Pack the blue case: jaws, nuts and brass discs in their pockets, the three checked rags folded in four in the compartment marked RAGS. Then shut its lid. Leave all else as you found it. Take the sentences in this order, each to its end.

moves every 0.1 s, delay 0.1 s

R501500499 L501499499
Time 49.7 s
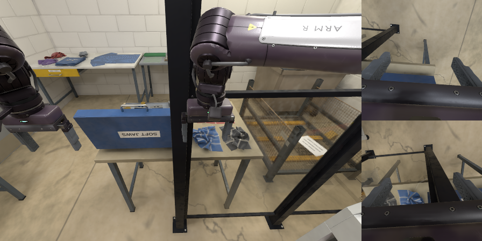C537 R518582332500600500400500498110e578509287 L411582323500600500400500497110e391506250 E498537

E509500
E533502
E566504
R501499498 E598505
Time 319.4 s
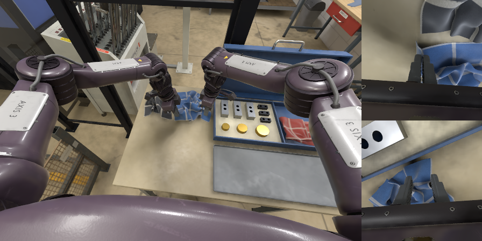C556 R532650364501600500457500410032e565552302 L495652361529595496513501599003e425557314 E507556

hold
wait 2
R501500498 L501499498
R502500497
hold
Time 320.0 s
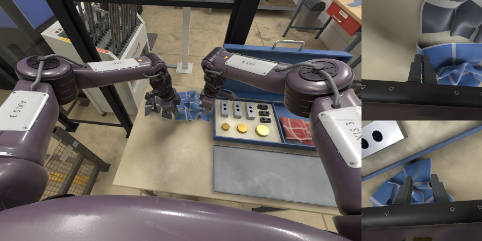C556 R532650364501600500457500410032e565552302 L495652361529595496513501599003e426557314 E507556

hold
hold
R501500498
R502502498
R503506498
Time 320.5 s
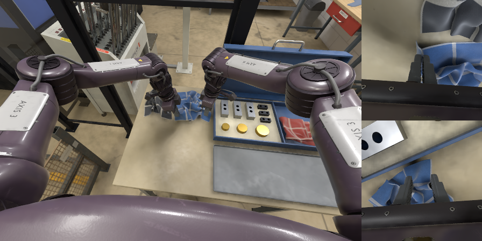C556 R533650363500600500457500410032e565553302 L495652360529595496513501599003e426557314 E507556

R504508497
R504511497500499501500
R504513497
R503513497
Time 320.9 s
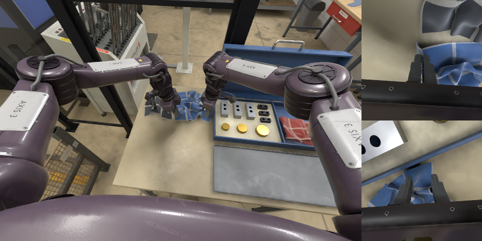C556 R534655363500600500458500409032e566556302 L495652361529596496513501599003e426557314 E507556

R501511498
R500509498
R500507498
R501504498
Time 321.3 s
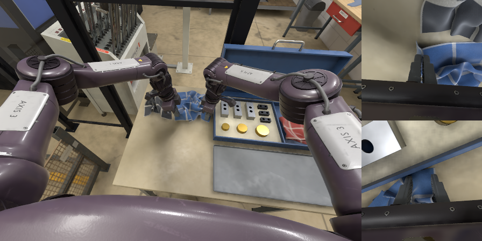C556 R534660363500600500458500409032e564559302 L495652360529596496513501599003e426557314 E507556

R501503498
hold
hold
hold
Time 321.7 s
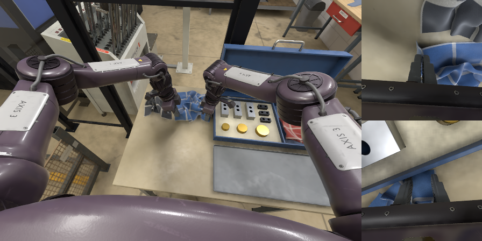C556 R534661363500600500458500409032e564559302 L495652360529596496513501599003e426557314 E507556

hold
R500500498
R500501498
hold
R501501498
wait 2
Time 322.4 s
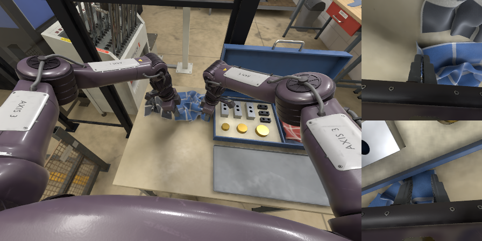C556 R534661363500600500458500409032e564560302 L495652361529596496513501599003e426557314 E507556

R501502498
R501502498500500500490
R501502497500500500490
R501502497500500500490
R501501498
hold
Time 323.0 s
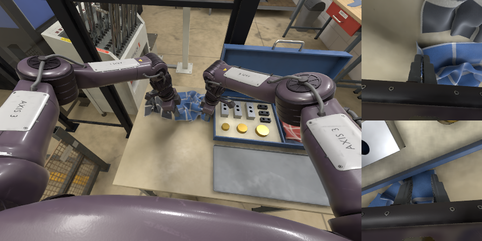C556 R534661364500600500458500409026e564560302 L495652361529596496513501599003e426557314 E507556

R500501497500500500490
R500501497500500500490
R501502497500500500490
R501501497500500500490
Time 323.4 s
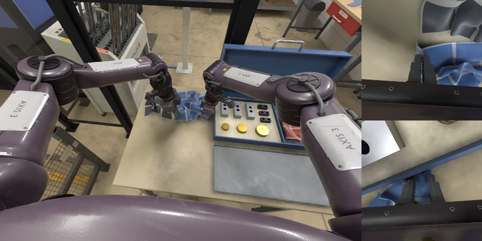C556 R534661363500600500458500409019e564560302 L495652361529596496513501599003e426557314 E507556

R501501498500500500491
R501501498500500500494
R501501498500500500494
R501501498500500500494
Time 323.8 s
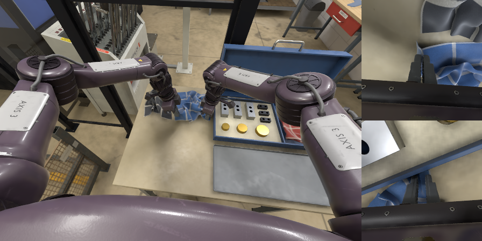C556 R534661363500600500458500409005e564560302 L495652361529596496513501599003e426557314 E507556

hold
R501501497500500500495
hold
hold
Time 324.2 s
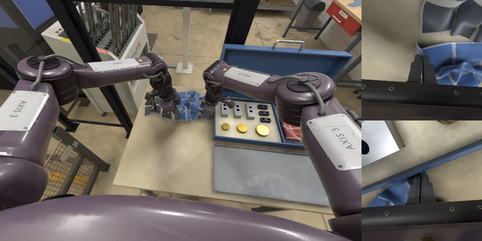C556 R534661363500600500458500409002e564560302 L495652361529596496513501599003e426557314 E507556

hold
R501498497 L500497499
R500493497500499500500 L499494499501500501500
R499486497500498500500 L498490498501500502500
R499479495500497500500 L497486498501500503500
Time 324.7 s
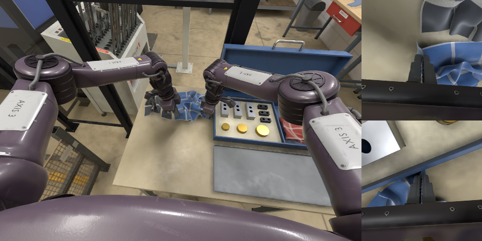C556 R534659363500600500460500409002e565558301 L495650360528596496513500599003e425556313 E507556

R499472494500495500500 L496482498501500504500
R498469494500495500500 L495479498501500505500
R498467494500495500500 L494478498501500506500
R498466494500494500500 L494478498500500506500e508483503
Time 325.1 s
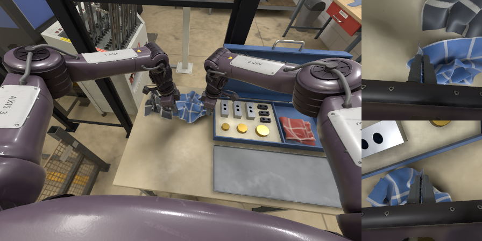C556 R533646361500600501466500406002e570549301 L492641360521598498513499599003e425551314 E507556

R498467493500494500500 L494477497500500505500
R498467492499495500500 L493475497501500505500
R498467490499495500500e500475497 L492474496501500505500
R499467489500495500500e501471495 L491472494501500505500e502479499
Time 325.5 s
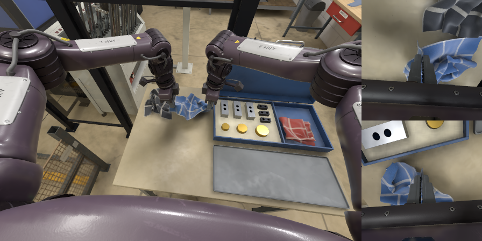C556 R532631358500600500475500403002e573539300 L489631360513599499513499599003e425543313 E507556

R499468488500495500500e501471494 L490471493500500505500e503471497
R499468487500496500500e501474494 L491470493500500504500e505468495
R499469487500496500500e501477493 L491471493500500504500e506468494
R498469487500495500500e499476492 L490471493501500505500e506472493
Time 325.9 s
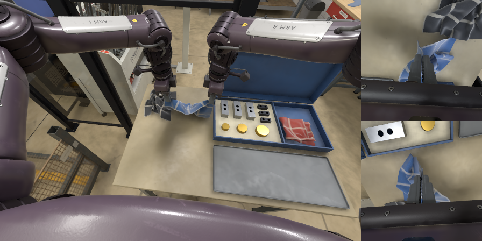C556 R531617354500600500481500402002e576527296 L485618357507600499512500599003e425529311 E507556

R496468487500495500500e497477492 L488472493501500505500e505473492
R494469487500496500500e495477492 L485473493500500504500e502476491
R491472488499497500500e491478492 L482474493500500503500e495482491
R488475489e490483494 L478476492e490483488
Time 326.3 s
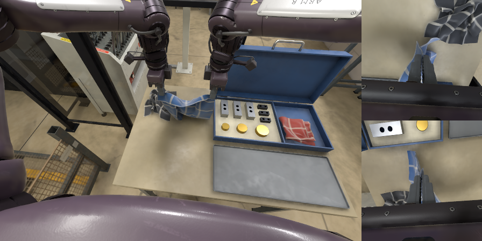C556 R528604349500600500487500401002e575516292 L478606355501600501512499599003e423518306 E507556

R486477490e488485494 L476477492e487482486
R485478491e487484494 L475479492e486487486
R486480492e487487495 L476482493e486492489
R487483492 L479484494e488494491
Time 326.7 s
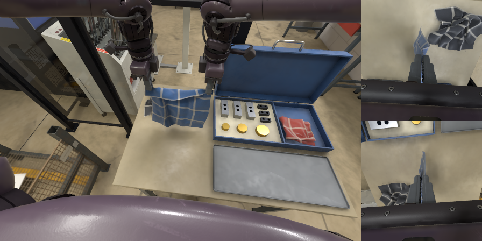C556 R522594345500600500487500401002e571508289 L468597352501600501512499599003e415512300 E507556

R490486494 L483487494e491495492
R493489495e491493497 L488490495e496493493
R495492496e492492496 L492492496e500492494
R497494496e493495497 L495494497e502494496
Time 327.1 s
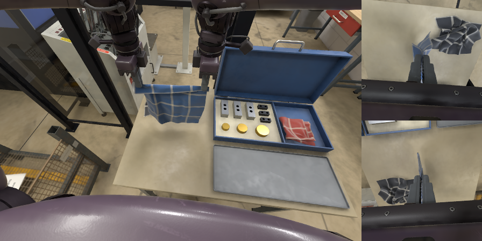C556 R518589343500600500487500401002e568505287 L462593350501600500513500599003e411509295 E507556

Re495498499 L498497498e503497499
hold
hold
hold
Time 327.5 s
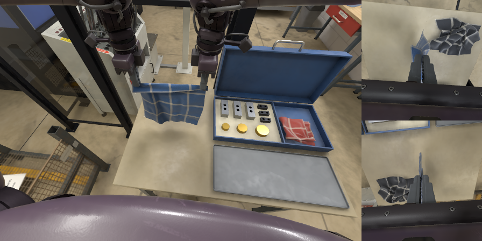C556 R518589343500600500487500401002e567504286 L461592350500600500513500599003e411508294 E507556

hold
hold
L501499498
hold
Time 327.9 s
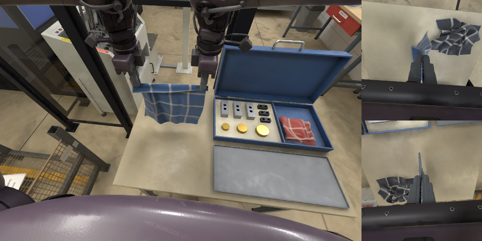C556 R518589343500600500487500401002e567504286 L461592350500600500512500599003e411508294 E507556

hold
hold
hold
L501499498
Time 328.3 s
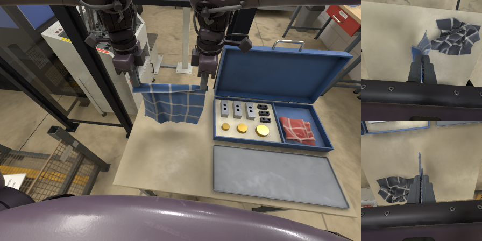C556 R518589343500600500487500401002e567504286 L461592350500600500512500599003e411508294 E507556

hold
hold
hold
hold
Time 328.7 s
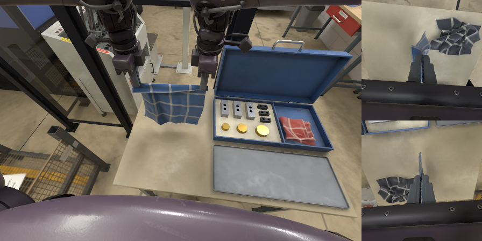C556 R518589343500600500487500401002e567504286 L461592350500600500512500599003e411508294 E507556

hold
hold
hold
hold
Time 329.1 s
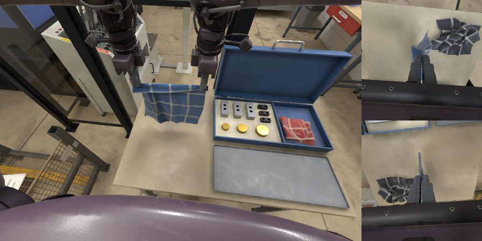C556 R518589343500600500487500401002e567504286 L461592350500600500512500599003e411508294 E507556

hold
hold
hold
hold
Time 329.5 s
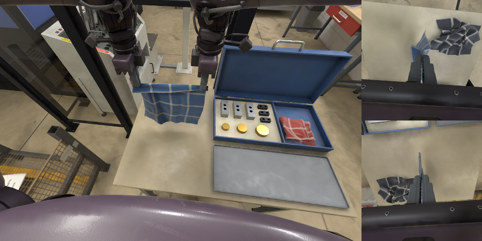C556 R518589343500600500487500401002e567504286 L461592350500600500512500599003e411508294 E507556

hold
hold
hold
hold
hold
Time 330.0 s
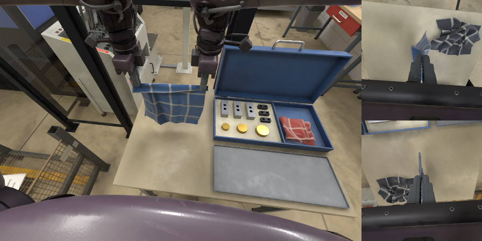C556 R518589343500600500487500401002e567504286 L461592350500600500512500599003e411508294 E507556

hold
hold
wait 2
R501502499 L501502499
R501506500 L501506500
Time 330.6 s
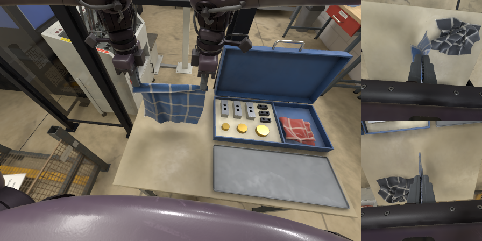C556 R518589343500600500487500401002e567504286 L461592350500600500513500599003e411508295 E507556

R501512501 L500512501
R501517502501500500500 L500517502
R501522501 L500523501
R500526498 L499527498
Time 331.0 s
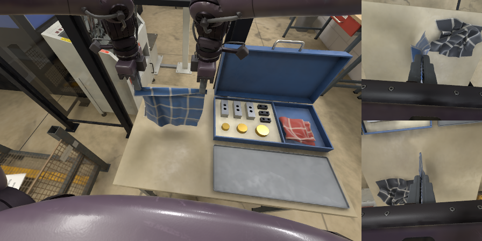C556 R518597344500600500487500401002e568508289 L461600351500600500512500599003e411511297 E507556

R499527492 L498527492
R498526486 L497525487
R498524481 L497522483
R497523479 L497521480
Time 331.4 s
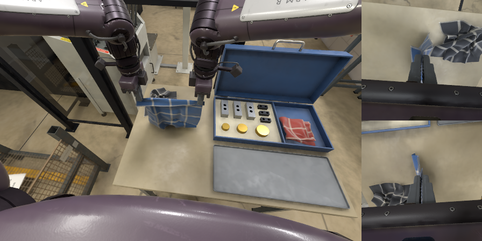C556 R517609339500600500487501401002e571513291 L459612347500600500513500599003e407517298 E507556

R497522478e503508504 L497521479e490516502
R497522478 L496521479e490516501
R497522478 L496520479e492513500
R498521477 L497520479e491515500
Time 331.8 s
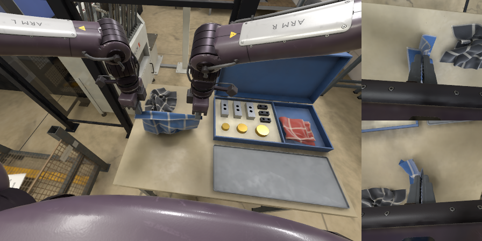C556 R515619330500600501487501401002e573517293 L458622338500600500513500599003e402523297 E507556

R498521477 L498519479e491519501
R498521477 L497519478e492517500
R498521477 L497519478
R497520476 L497519478
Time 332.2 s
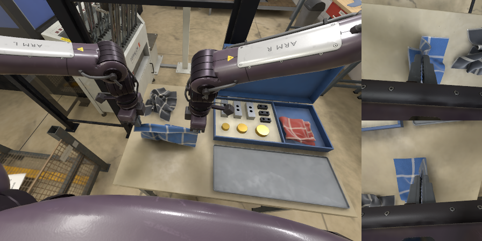C556 R514628321500600501487501401002e574521295 L456631329500600500513500599003e397529297 E507556

R497520476 L497518478
R498521477 L498519477e493517499
R498521477 L498519478e493519499
R498520476 L497518478e493520498
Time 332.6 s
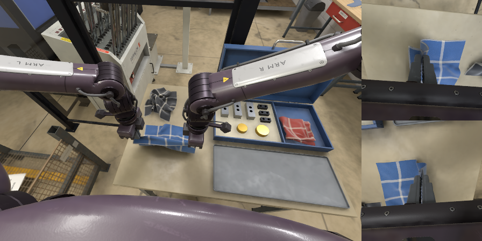C556 R512638311500600501487501401002e573527298 L455639320500600500513500599003e394536296 E507556

R497519476 L497517478e493520497
R497519475 L497517476e495516497
R498518473 L498516475e496516497
R498516473 L498515475e492518494
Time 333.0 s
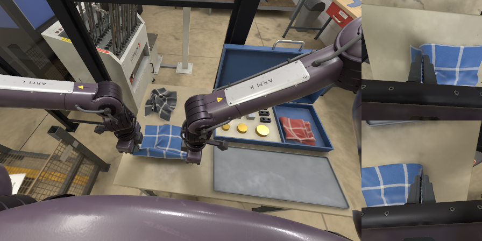C556 R511647300500600501487501401002e570532300 L453647310500600500512500599003e390543294 E507556

R498515473 L497514474e494515495
R497515473 L497513474e495511496
R498513474 L498512476
R499511478 L498510479e495510496
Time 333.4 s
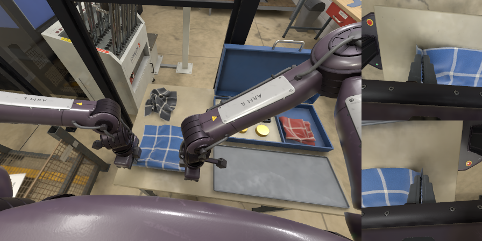C556 R509653289500600501487501401002e566538302 L452653299500600500512500599003e387549291 E507556

R499510482e490508502 L499508482e496512494
R499507485 L499506486e497510495
R499505489 L499505489e499505498
R500504492 L500503493e500503499
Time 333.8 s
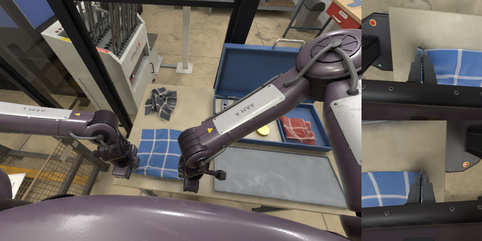C556 R509655283500600501487501401002e563540302 L451655293501600500513500599003e386551289 E507556

L500500497500500501500e500502500
Le501501501
L501500498
hold
